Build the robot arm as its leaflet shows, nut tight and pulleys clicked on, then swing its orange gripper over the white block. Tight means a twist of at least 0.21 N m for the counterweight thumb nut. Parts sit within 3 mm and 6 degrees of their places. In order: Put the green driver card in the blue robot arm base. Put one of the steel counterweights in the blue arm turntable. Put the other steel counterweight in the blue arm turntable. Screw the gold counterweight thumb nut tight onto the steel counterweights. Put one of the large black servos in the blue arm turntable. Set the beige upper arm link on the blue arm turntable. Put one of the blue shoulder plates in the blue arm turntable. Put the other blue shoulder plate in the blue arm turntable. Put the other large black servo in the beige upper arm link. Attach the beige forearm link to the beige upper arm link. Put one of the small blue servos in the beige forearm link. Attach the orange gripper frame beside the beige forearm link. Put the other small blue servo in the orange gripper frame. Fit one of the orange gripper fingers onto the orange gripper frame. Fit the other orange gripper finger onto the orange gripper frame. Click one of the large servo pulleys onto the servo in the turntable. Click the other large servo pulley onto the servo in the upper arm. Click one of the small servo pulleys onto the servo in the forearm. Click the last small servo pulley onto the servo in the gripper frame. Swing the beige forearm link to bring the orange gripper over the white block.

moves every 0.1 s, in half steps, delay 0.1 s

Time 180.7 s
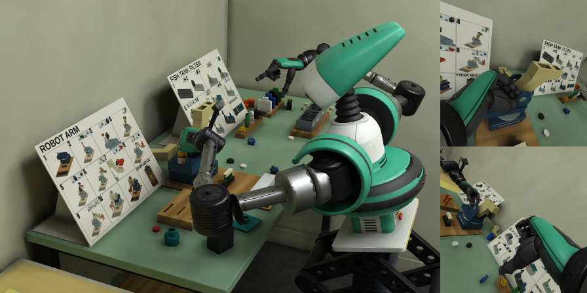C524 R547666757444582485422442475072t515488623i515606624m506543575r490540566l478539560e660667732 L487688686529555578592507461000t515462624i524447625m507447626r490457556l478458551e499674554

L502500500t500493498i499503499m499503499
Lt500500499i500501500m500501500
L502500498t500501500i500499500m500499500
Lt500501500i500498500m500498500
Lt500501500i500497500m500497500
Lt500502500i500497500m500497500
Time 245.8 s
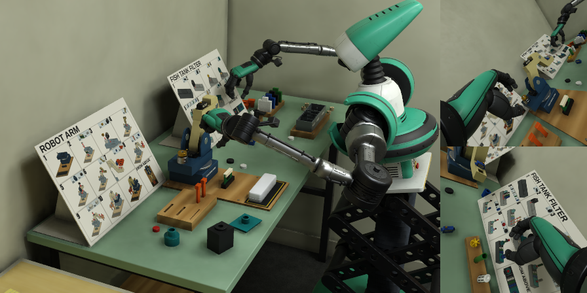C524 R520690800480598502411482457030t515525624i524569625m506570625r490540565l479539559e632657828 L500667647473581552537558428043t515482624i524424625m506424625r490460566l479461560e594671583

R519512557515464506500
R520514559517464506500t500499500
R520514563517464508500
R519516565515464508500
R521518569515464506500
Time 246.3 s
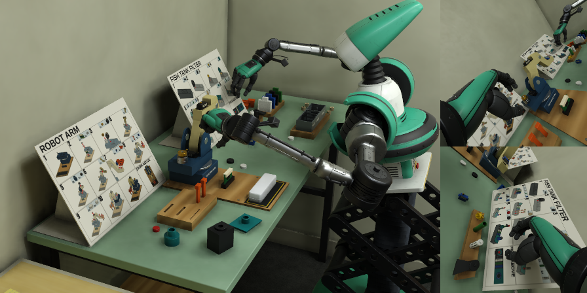C524 R524693815472596508430486430032t515523624i523571625m506571625r490540566l479539560e635660829 L500667647473581552537558428043t515482624i524424625m506424625r490460566l479461560e594671583

R524520574517464506500
R525522582517466506500
R528524591515466506500e484504498
R529526599515468506500e476502497
R532528605513470506500e469504494
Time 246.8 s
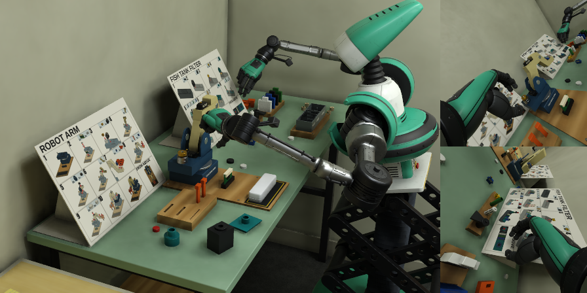C524 R530698835464593511455493411032t515523624i523571625m506571625r490540566l479539560e634663829 L500667647473581552537558428043t515482624i524424625m506424625r490460566l479461560e594671583

R530530603512476504500e457506490
R529532599510482503500e445504487
R522534578508486503500
R515536551506492501500
R507530525504496499500
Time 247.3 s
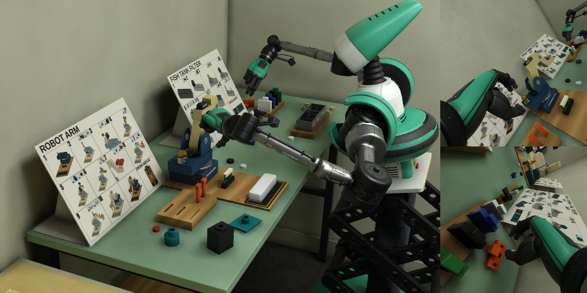C524 R537706859458590511473499404032t515523624i523571625m506571625r490540566l479539560e623665826 L500667647473581552537558428043t515482624i524424625m506424625r490460566l479461560e594671583

hold
hold
hold
R502500500
hold
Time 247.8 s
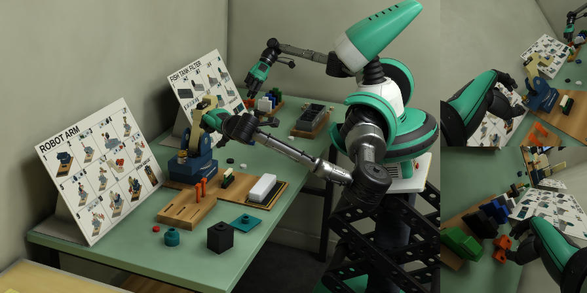C524 R537710862458590512475501403032t515523624i523571625m506571625r490540566l479539560e619666824 L500667647473581552537558428043t515482624i524424625m506424625r490460566l479461560e594671583

hold
R500512500
R502524498502500500500
R502530498
R502526500
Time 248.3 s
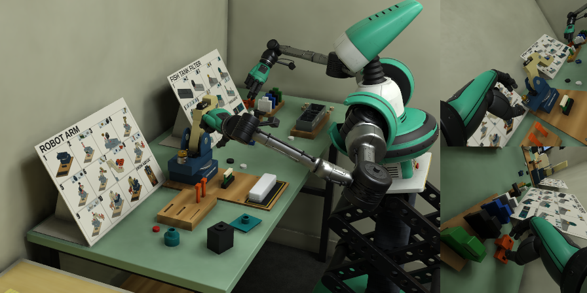C524 R538712862458590512475501403032t515523624i523571625m506571625r490540566l479539560e620667825 L500667647473581552537558428043t515482624i524424625m506424625r490460566l479461560e594671583

R500516500
hold
hold
Rt500503500i500498500m500498500
Rt500505500i500496500m500496500
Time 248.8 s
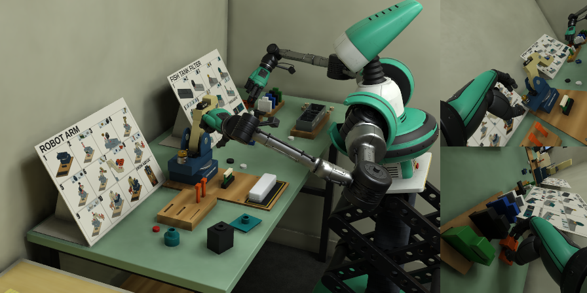C524 R538716862458590513475502403032t515523624i523571625m506571625r490540566l479539560e620668825 L500667647473581552537558428043t515482624i524424625m506424625r490460566l479461560e594671583

Rt500505500i500496500m500496500
Rt500505500i500496500m500495500
Rt500504500i500496500m500496500
Rt500502500i500495500m500495500
Rt500503499i500499500m500499500
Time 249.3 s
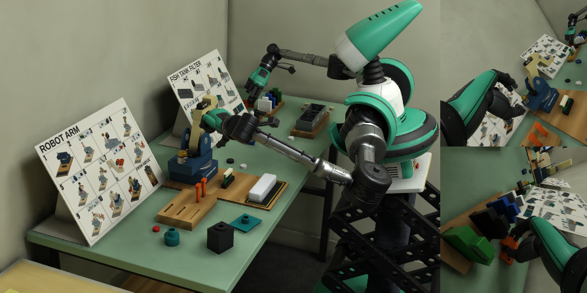C524 R538716862458590513475502403022t515529625i523565626m506565625r490540566l479539560e620668825 L500667647473581552537558428043t515482624i524424625m506424625r490460566l479461560e594671583

Rt501510497i500497499m500497498r500500498l500500498
Rt502517495i499495498m500495497r500500497
Rt501517495i499493498m500493497l501500497
Rt501517495i499491497m500492497r500500497
Rt501516495r500500497l501501497
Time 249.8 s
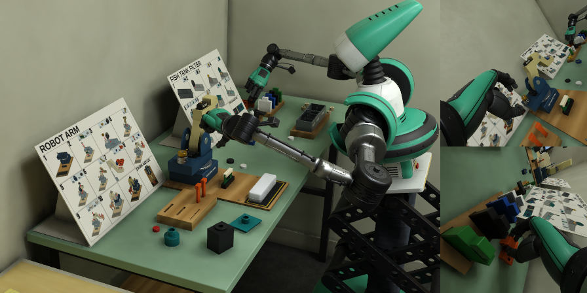C524 R538716862458590513475502403019t516531624i524565625m506565625r490540563l479539557e620668825 L500667647473581552537558428043t515482624i524424625m506424625r490460566l479461560e594671583

hold
Ri499492498r500500497l500500498
Rl500500498
Rr500501497l500500498
R500484500
R500456500500502500500r500501498l500501498
R499424496500506500500
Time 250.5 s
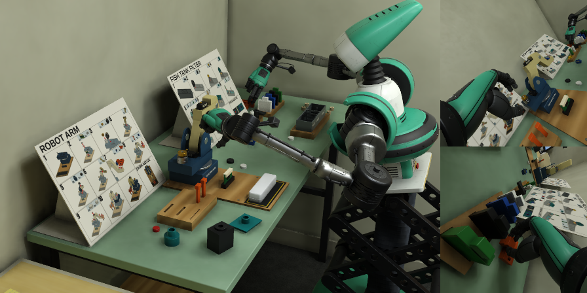C524 R538715862458590512475502403019t515531624i524565625m507565625r490541558l479540553e620668825 L500667647473581552537558428043t515482624i524424625m506424625r490460566l479461560e594671583

R499404490500512500500
R496392481500516500500r500501499l500501499e533460512
R493388475500518500500e533458509
R489388462498522500500e533460507
R485394448498526502500t502516495r499502499
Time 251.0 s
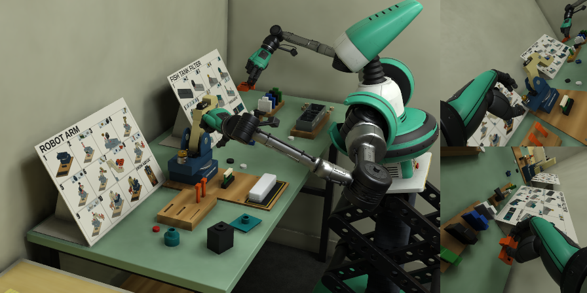C524 R537692859460590517465502406019t515531624i524565625m507565625r490542556l478542551e627660827 L500667647473581552537558428043t515482624i524424625m506424625r490460566l479461560e594671583

R483404435498530502500
R480412427498534502500
R478426420498538500500
R477440418498540500500
R477454418498540500500e512474500
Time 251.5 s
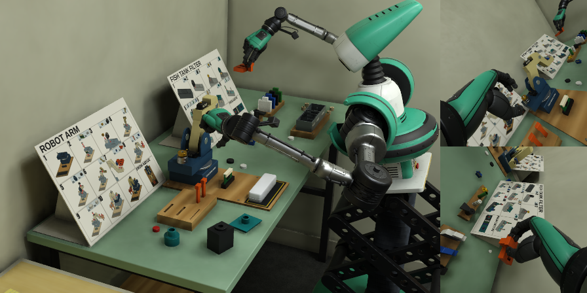C524 R533669844465590526441500419019t516531624i524565625m507565625r490543556l478542551e635653828 L500667647473581552537558428043t515482624i524424625m506424625r490460566l479461560e594671583

R476464420498540502500
R476470422498540502500
R476478422498540500500
R476482424498540500500
R476488422498540500500
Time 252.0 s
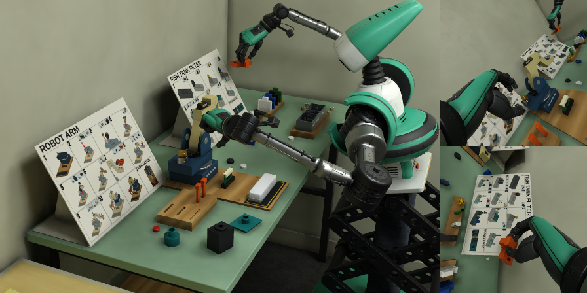C524 R527660824475590535417499444019t516531624i524565625m507565625r490543556l478542551e635647827 L500667647473581552537558428043t515482624i524424625m506424625r490460566l479461560e594671583

R478488422498540502500
R478492422500540502500
R476496422500540500500e451462473
R475500420498540500500e442460466
R473500416498540500500e437456457
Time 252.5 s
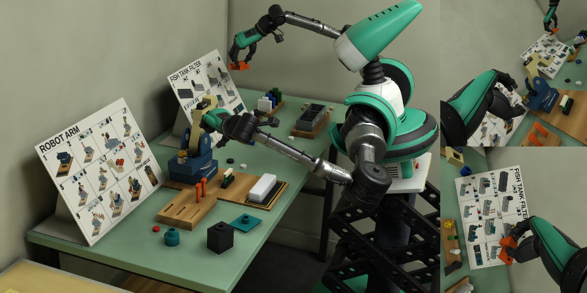C524 R522658805488591540403498475019t516531624i524565625m507565625r490543556l478542551e625641823 L500667647473581552537558428043t515482624i524424625m506424625r490460566l479461560e594671583

R474504412498540500500e428464450
R472508405500540500500e421464439
R469512399500540500500e417470428
R468516393500538500500e416474418
R466522391498534500500e421482413
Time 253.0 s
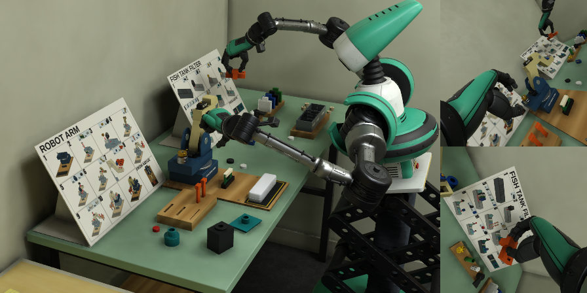C524 R516659782502591541400498510019t516531624i524565625m507565625r490543556l478542551e607631809 L500667647473581552537558428043t515482624i524424625m506424625r490460566l479461560e594671583

R466526391498530502500
R468530391500524502500
R470534395500520500500
R473538401500516500500
R478540420500512500500e460516424
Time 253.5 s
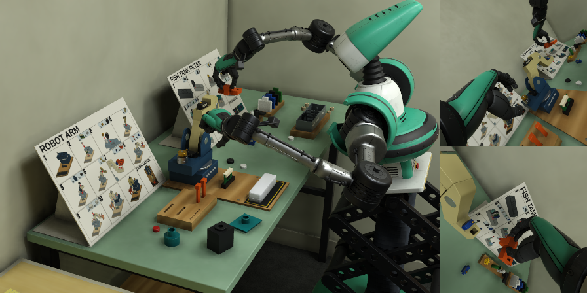C524 R508666754512592538406498534019t516531624i524565625m507565625r490543556l478542551e589630786 L500667647473581552537558428043t515482624i524424625m506424625r490460566l479461560e594671583

R487538448500508502500e476510450
R493530475
R497518492
R500508498500500500500
hold
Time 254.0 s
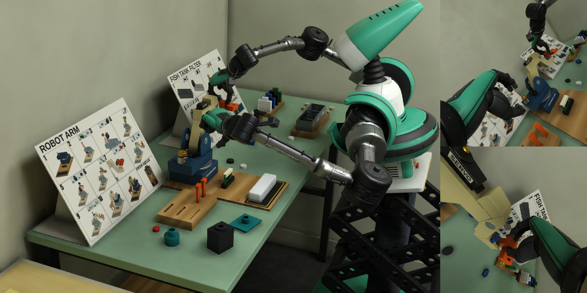C524 R505675742514592536408498540019t516531624i524565625m507565625r490543556l478542551e583633774 L500667647473581552537558428043t515482624i524424625m506424625r490460566l479461560e594671583

hold
hold
hold
hold
R498502498502498498500
R499504496506498497500e491514491
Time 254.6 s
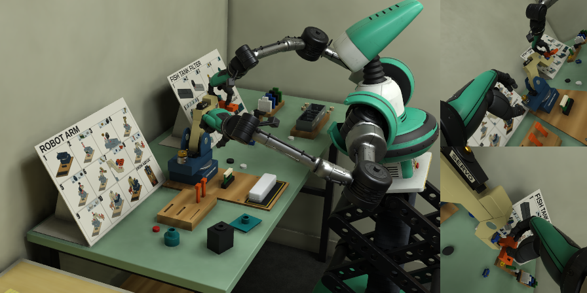C524 R505675742514592537408498540019t516531624i524565625m507565625r490543556l478542551e583633774 L500667647473581552537558428043t515482624i524424625m506424625r490460566l479461560e594671583

R499506496506498497500
R500508498
R500506502e497512506
R502506500e497512506
R502508500e499506504
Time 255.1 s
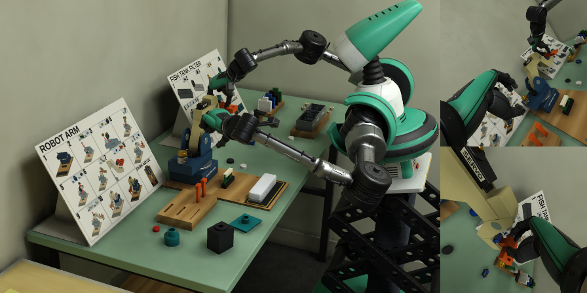C524 R505677741515591540408498539019t516531624i524565625m507565625r490543556l478542551e582636773 L500667647473581552537558428043t515482624i524424625m506424625r490460566l479461560e594671583

R500510500
R500514500
R500512500
R500512500
R500510498e495514503
